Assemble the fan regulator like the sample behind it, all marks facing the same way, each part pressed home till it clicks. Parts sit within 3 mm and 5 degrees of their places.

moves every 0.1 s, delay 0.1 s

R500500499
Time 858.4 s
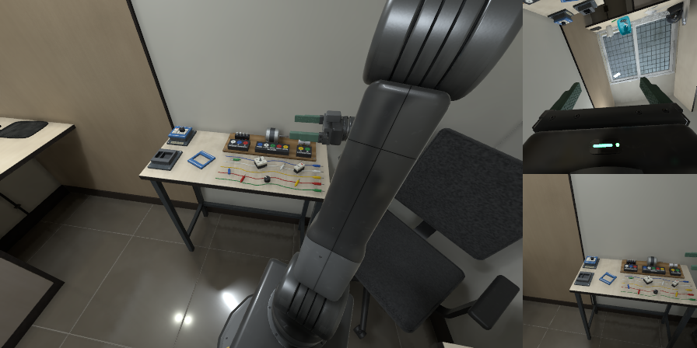C545 R522582380403507522477485404110e542513310

R499501499500500499500
R496504498501499496500
R492511497503496492500
R489519496504494487500
R488526495506492481500
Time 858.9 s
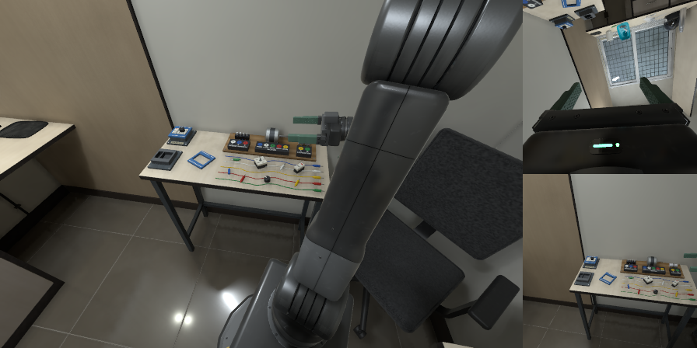C545 R520585380403513520479488403110e541513310

R488531493510489475500
R491534493513485471500
R496535494516481469500
R502533498520477467500
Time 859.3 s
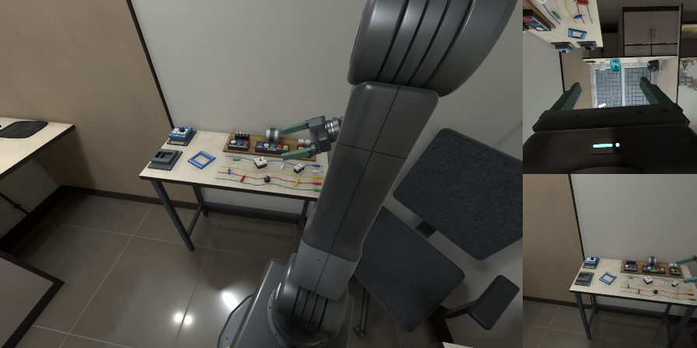C545 R516598377410544508495507400110e535512308

R508528503523473465500
R511520509525469465500
R512511516526467466500
R511503525526466468500
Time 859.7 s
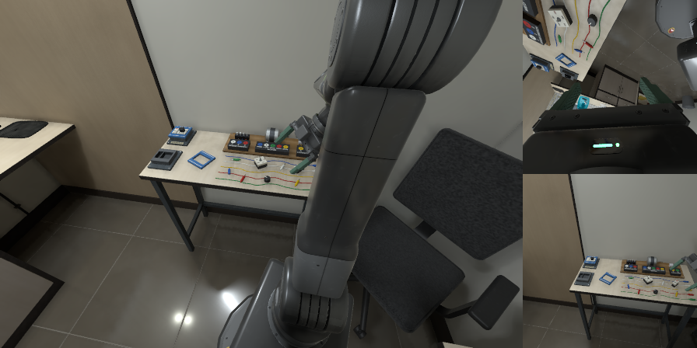C545 R519611379442582500544531416110e529511305

R506494532526465470500
R500487535525466472500
R494482534523469476500
R490479530520472480500
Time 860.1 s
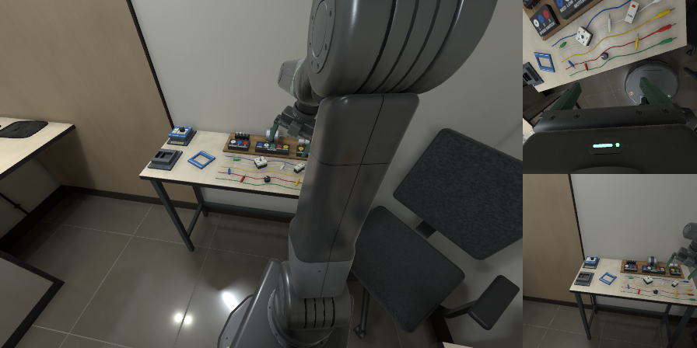C545 R521609392481597515590524465110e524510300

R488479525517476484500
R489483518513482488500
R492489511508489492500
R496494505504495497500
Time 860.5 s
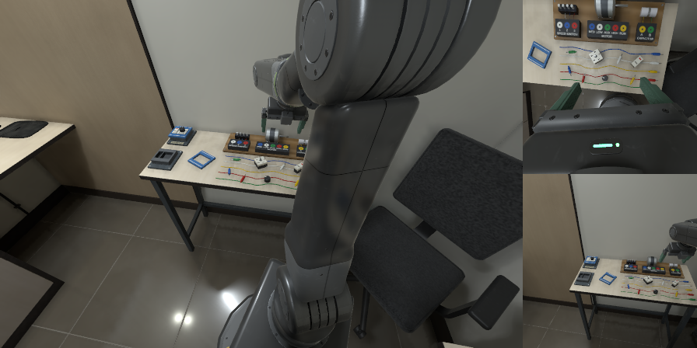C545 R516600403495593536600503504110e522509297

hold
hold
hold
hold
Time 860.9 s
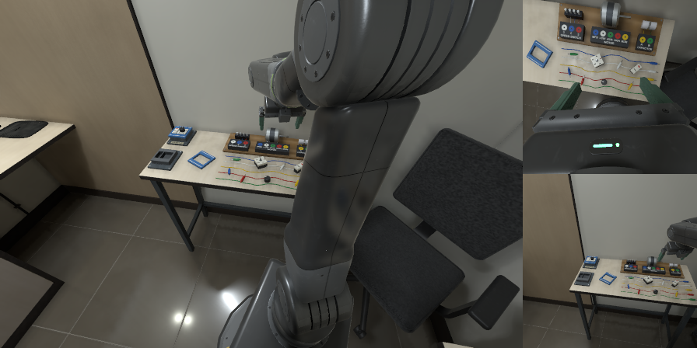C545 R515599405496592539600500509110e522509297

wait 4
R504505500500498500497
R508511503500495500489
R514522507500491500500
R519532509500486500479
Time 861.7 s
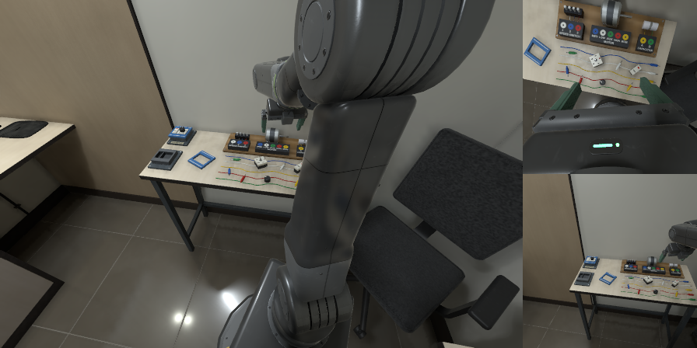C545 R517601405495592539599500512110e522510298

R524538511500483501500
R526541512501482501489
R526542513502482501500
R525542512503483501491
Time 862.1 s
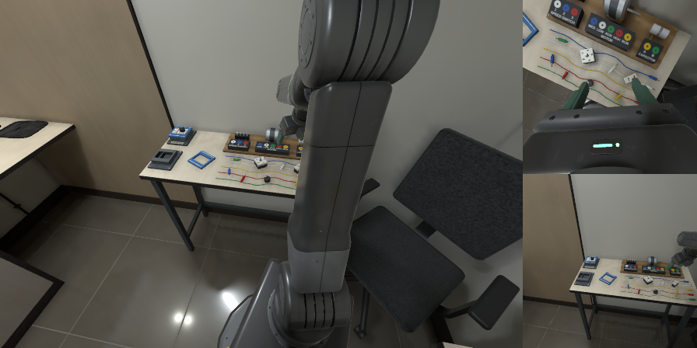C545 R527620411483592536592502539080e524513312

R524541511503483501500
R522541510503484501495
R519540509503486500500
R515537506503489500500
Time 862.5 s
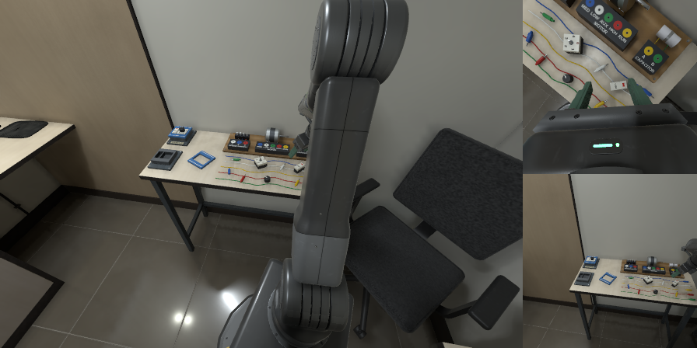C545 R537639416473590535580501560066e530520330

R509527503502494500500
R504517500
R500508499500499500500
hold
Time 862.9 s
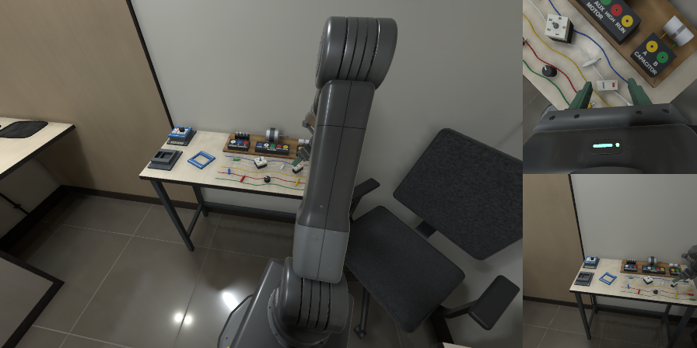C545 R541650418470589534575500566066e535526341

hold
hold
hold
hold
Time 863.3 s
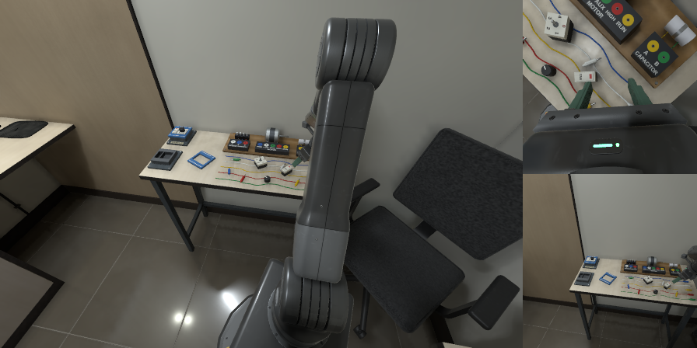C545 R541650418469589534575500567066e535527341

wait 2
R494496497500501500500
R486495495
R476496491500501500500
R470498489500502500500
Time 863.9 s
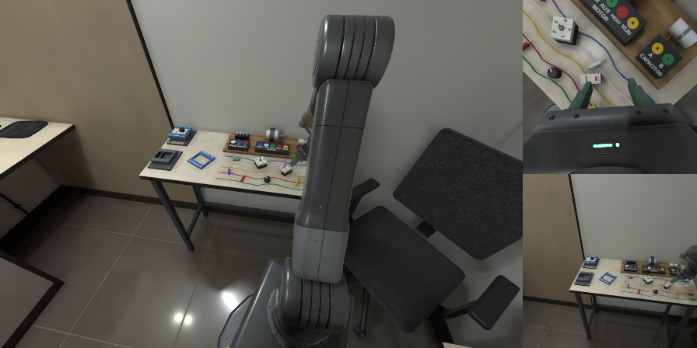C545 R536649417470589534575500566066e534525340

R474501491
R483503494500501500500
R492502497
R498500498
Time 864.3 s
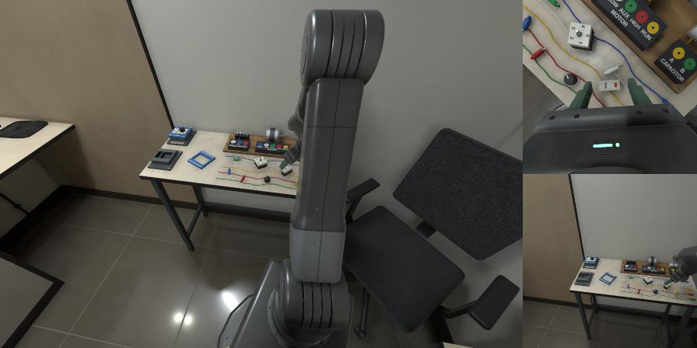C545 R527650413471589535577500564066e528524337

hold
hold
R500502499
R500506499
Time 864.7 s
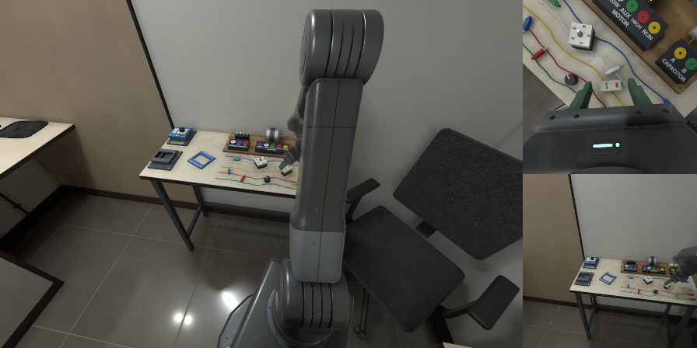C545 R527650413471589535577500564066e528524337

R500512499
R500514499
R500512499
R500508499
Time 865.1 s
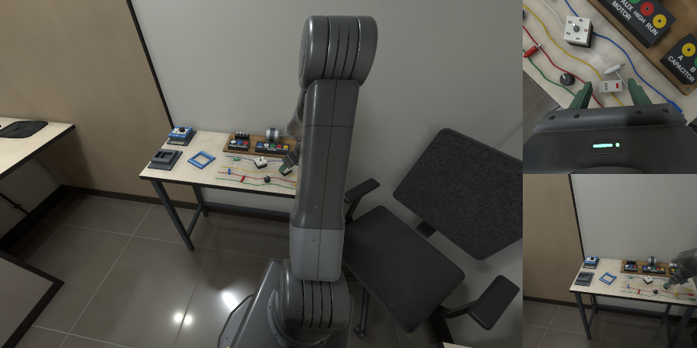C545 R527655413471589535577500564066e528526341

R500504499
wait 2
R500499499500500500460
R500499499500500500460
R500499499500500500460
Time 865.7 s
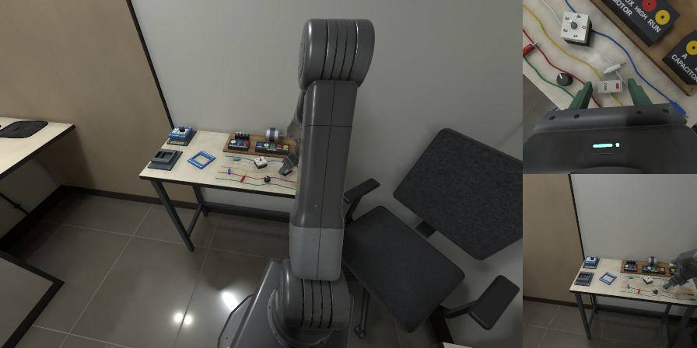C545 R527657413471589535577500564066e528527343

R500499499500500500460
R500499499501500500490
R500499499501500500490
R501499498500500500490
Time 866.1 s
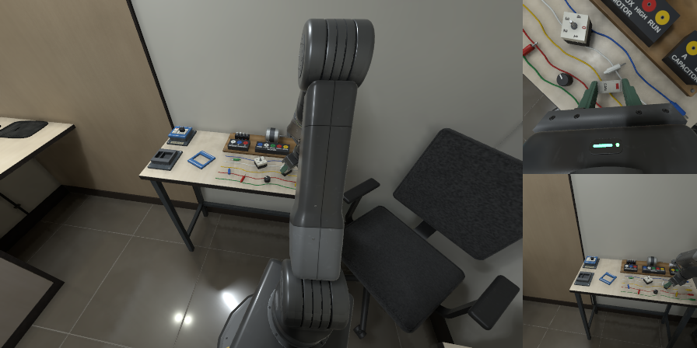C545 R527657413471589535577500564044e528527342

hold
R500499499
hold
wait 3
R500493499
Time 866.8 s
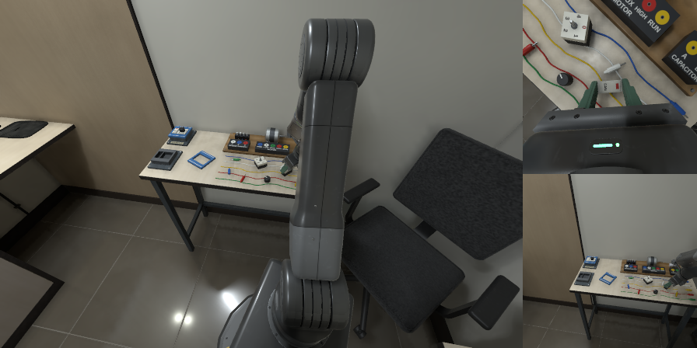C545 R527657413471589535577500564044e528527342

R499485499
R494474500500499500500
R486466501500498500500
R472468503500496500500
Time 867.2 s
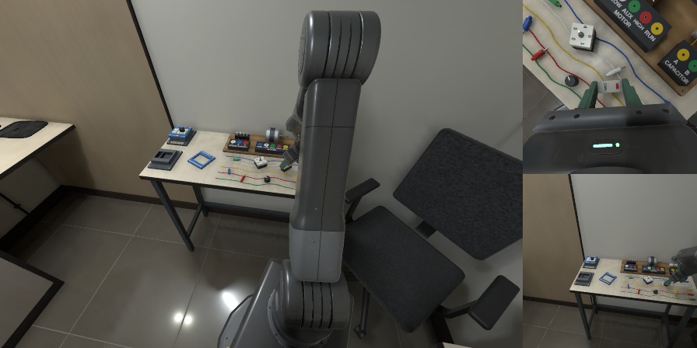C545 R525649414470589534576500565044e527524338

R459474505500494500500
R451482507500493500500
R449489507500493500500
R448494508501492500500
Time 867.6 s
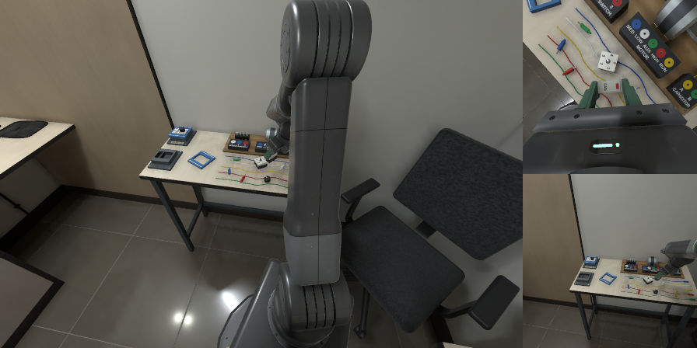C545 R507639416468589531570500571044e520520332

R448497507501492501500
R448499507500493501500
R448500507500492500500
R448499507500492500500
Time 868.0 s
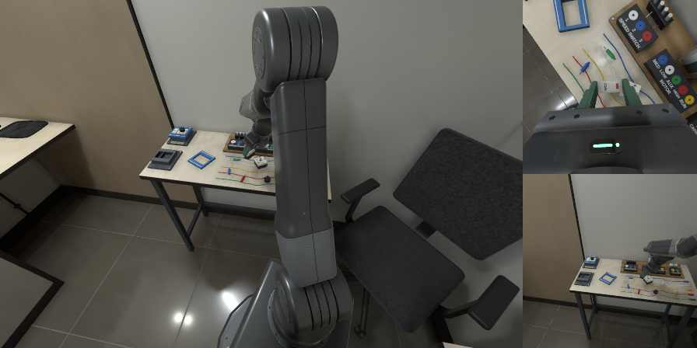C545 R486638419465589528563500578044e511523334

R448499507500493501500
R448499507501493501500
R448499506501492501500
R448499506500492500500
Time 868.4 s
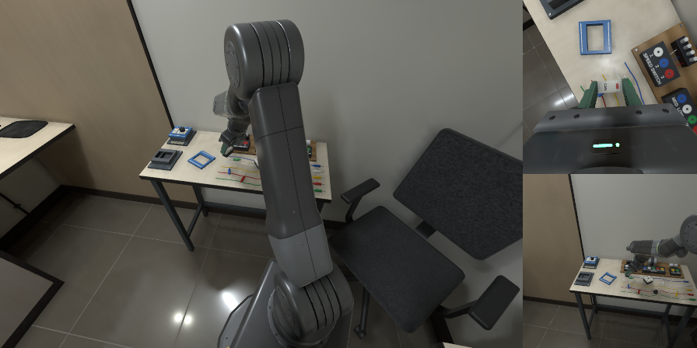C545 R460638423462589524552500586044e501527337

R449499507500493500500
R449499507500493501500
R449498507500492501500
R448499507500492501500
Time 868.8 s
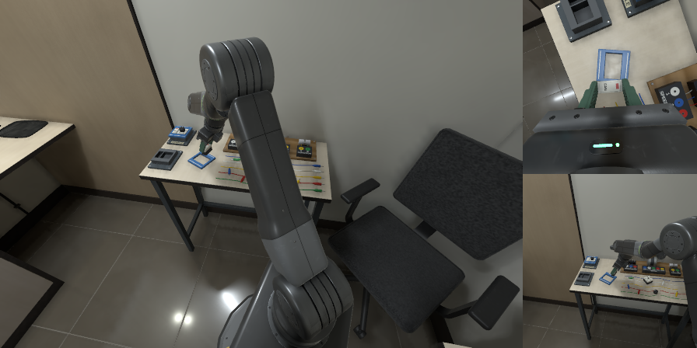C545 R437638426459589519542500591044e490533341

R448499507501493500500
R449499507501493500500
R449499507500492501500
R450500507500492501500
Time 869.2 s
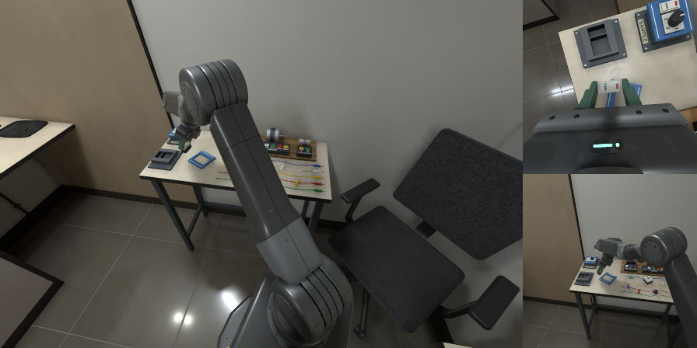C545 R414638429458590514531500595044e479543346

R452501506500493501500
R454503506501494501500
R457506505501494500500
R462511505500494500500
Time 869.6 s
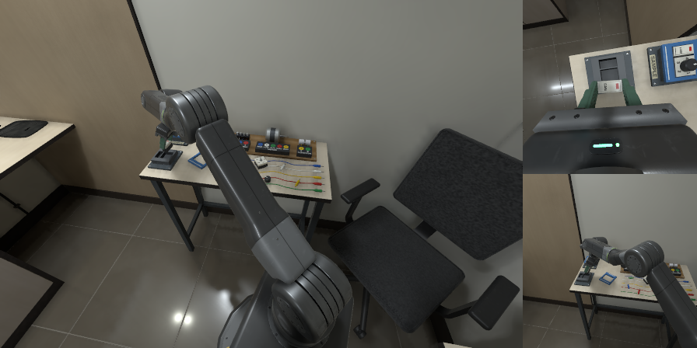C545 R393640432456589509521500598044e467557350

R468514504500495501500
R481515502
R493512500
R499506500
